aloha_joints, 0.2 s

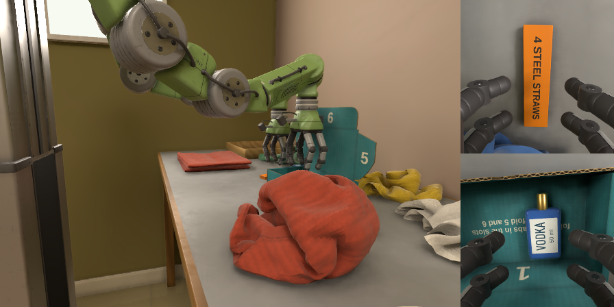R joints -22 29 20 61 125 141 55, 580 0 94, 1 0 -100, -4 100 0, 58, tips 19 -37 147, 18 37 146, -18 37 147, -18 -37 147. L joints 2 18 47 34 43 -123 -36, 608 219 64, 0 0 -100, -23 97 0, 48, tips 18 32 147, 18 -32 147, -18 -32 147, -18 32 147. Torso joints 769. Base. Camera 148 -660 241, 30 94 -16, 95 -30 0
[0.040, 0.316, 0.818, 0.590, 0.743, -2.140, -0.634, 0.38, 0.018, 0.032, 0.147, 0.018, -0.032, 0.147, -0.018, -0.032, 0.147, -0.018, 0.032, 0.147, -0.377, 0.509, 0.354, 1.060, 2.186, 2.462, 0.955, 0.46, 0.019, -0.037, 0.147, 0.018, 0.037, 0.146, -0.018, 0.037, 0.147, -0.018, -0.037, 0.147, 0.769, 0.000, 0.000, 0.000]

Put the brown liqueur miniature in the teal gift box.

[0.039, 0.317, 0.817, 0.589, 0.742, -2.139, -0.634, 0.38, 0.018, 0.032, 0.147, 0.018, -0.032, 0.147, -0.018, -0.032, 0.147, -0.018, 0.033, 0.147, -0.331, 0.458, 0.409, 1.096, 2.101, 2.568, 1.011, 0.47, 0.019, -0.037, 0.147, 0.018, 0.038, 0.146, -0.018, 0.037, 0.147, -0.018, -0.038, 0.147, 0.769, 0.000, 0.000, 0.000]
